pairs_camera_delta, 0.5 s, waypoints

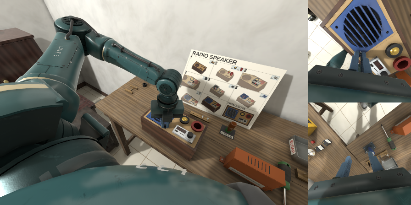R 531 255 110, 0 70 71, -52 -61 60, 49. L 45 91 483, 1 71 71, 100 -1 0, 8. Base. Head 37 45. Camera 1321, 0 -71 -71

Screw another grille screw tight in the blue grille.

R: position x=+0 y=+0 z=+0 | L: position x=-1 y=+0 z=+0 rotation rx=-0.1 ry=+4.7 rz=+4.7 grip=+15 | base forward=+0 left=+0 turn_left=+0.0
